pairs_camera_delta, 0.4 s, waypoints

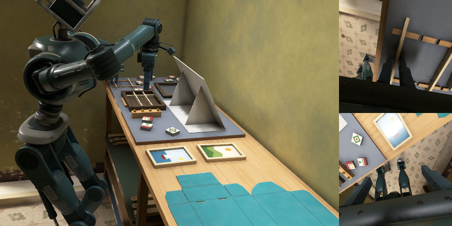R -82 -119 1349, -8 92 38, -5 38 -92, 110. L -347 -196 2205, -9 92 39, 95 -4 31, 17. Base. Camera 1590, 8 -92 -38

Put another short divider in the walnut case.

R: position x=+0 y=+0 z=+0 | L: grip=-17 | base forward=+0 left=+0 turn_left=+0.0
